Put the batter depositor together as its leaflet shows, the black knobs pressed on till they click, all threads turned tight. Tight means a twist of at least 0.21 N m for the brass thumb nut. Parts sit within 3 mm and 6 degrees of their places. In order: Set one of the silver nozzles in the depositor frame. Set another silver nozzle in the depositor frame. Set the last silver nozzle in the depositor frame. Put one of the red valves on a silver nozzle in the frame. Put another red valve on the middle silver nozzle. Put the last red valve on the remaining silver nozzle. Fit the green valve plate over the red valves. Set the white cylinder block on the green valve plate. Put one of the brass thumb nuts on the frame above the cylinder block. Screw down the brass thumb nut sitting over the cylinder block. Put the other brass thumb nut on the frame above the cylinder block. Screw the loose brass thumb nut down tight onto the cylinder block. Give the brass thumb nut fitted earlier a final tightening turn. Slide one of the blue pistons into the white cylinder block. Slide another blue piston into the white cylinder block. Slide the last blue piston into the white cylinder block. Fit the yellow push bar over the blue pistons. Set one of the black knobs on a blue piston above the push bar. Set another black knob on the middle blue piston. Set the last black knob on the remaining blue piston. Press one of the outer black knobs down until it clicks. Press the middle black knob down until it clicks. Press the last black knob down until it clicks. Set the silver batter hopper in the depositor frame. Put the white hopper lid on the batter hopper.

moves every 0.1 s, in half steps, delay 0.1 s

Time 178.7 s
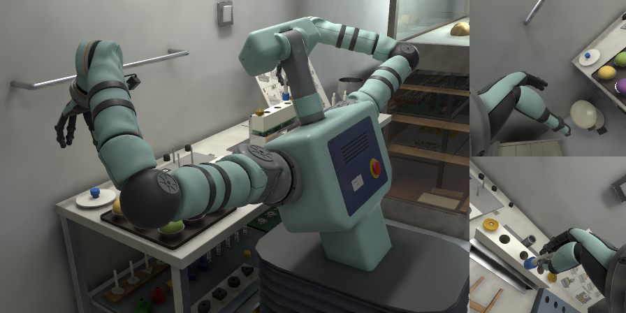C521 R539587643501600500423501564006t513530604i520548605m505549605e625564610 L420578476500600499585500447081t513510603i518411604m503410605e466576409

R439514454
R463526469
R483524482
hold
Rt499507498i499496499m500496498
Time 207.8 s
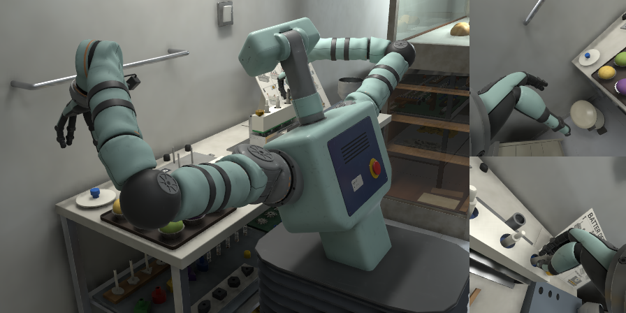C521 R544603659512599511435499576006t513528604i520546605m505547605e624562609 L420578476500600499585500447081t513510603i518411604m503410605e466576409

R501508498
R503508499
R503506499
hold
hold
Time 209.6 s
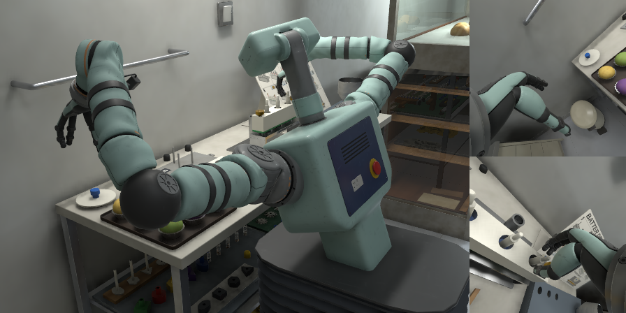C521 R544600659512599511435499576035t513515604i520562605m505563605e623561609 L420578476500600499585500447081t513510603i518411604m503410605e466576409

R489452469494488506500
R482460443486478510500
R479468432484474514500
R478476434485474512500
R487488458490484508500
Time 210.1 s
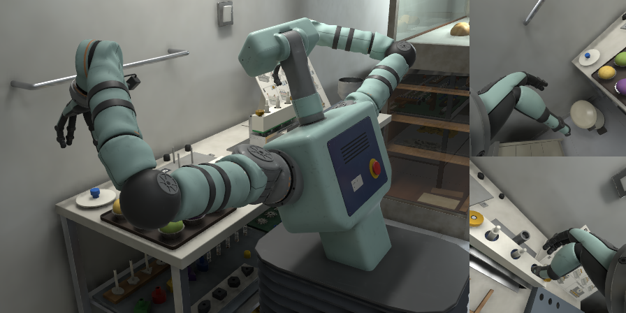C521 R540589648504600504425500567037t513515604i520564605m505564605e624562609 L420578476500600499585500447081t513510603i518411604m503410605e466576409

hold
R501498498499498502500
hold
hold
B499500500
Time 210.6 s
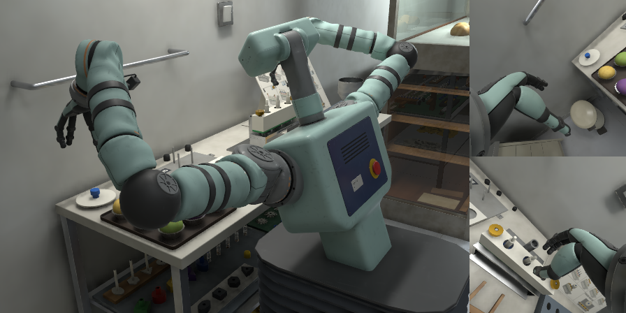C521 R538587643500600500420500561037t513515604i520564605m505564605e625563609 L420578476500600499585500447081t513510603i518411604m503410605e466576409

B491500500
B477500500
B463500500
R514490490 B452500500
B446500500
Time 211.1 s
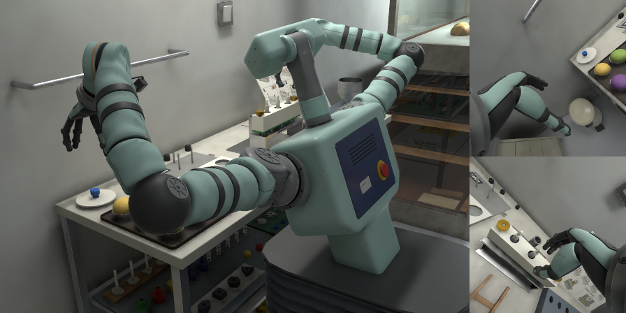C521 R544588638501600500421501561037t513515604i520564605m505564605e633562602 L427578471500600499585499447081t513510603i518411604m503410605e474577403

B447500500
B454500501
B467500501
B482500500
hold
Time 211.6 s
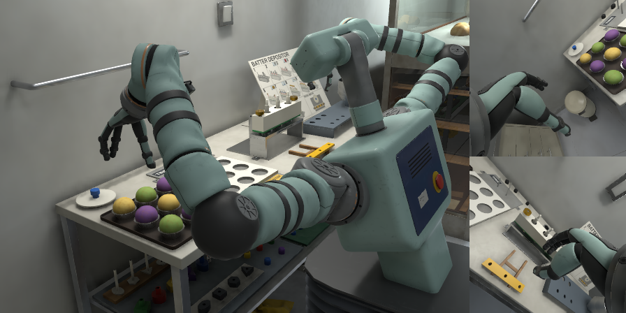C521 R566587621500600501420499561037t513515604i520564605m505564605e653563588 L450577453500600500585500447081t513510603i518411604m503410605e494576388

hold
hold
hold
hold
hold
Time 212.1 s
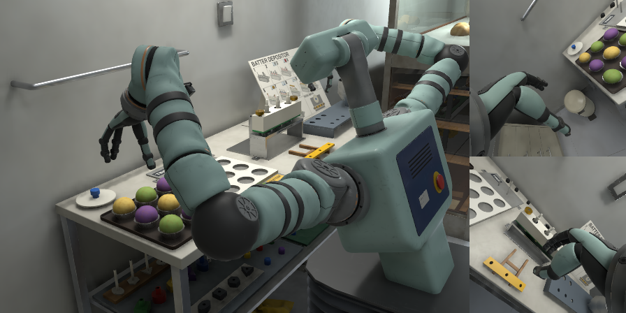C521 R566588621500600500420500561037t513515604i520564605m505564605e654563587 L449578454500600499585500447081t513510603i518411604m503410605e495576387

hold
hold
hold
hold
R504530498
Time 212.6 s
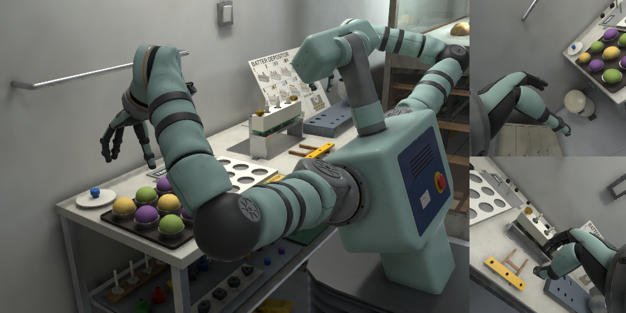C521 R566588621500600500420500561037t513515604i520564605m505564605e654563587 L449578454500600499585500447081t513510603i518411604m503410605e495576387

R503566499
R504586500
R504594500
R503596499
R503596499
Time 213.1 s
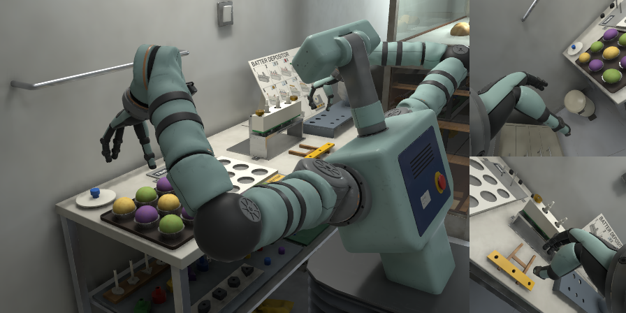C521 R567606621500600500420500561037t513515604i520564605m505564605e656562584 L450578453500600500585500447081t513510603i518411604m503410605e496576387

R504594498e491510518
R503588499
R504574500
R503556499
R503530499
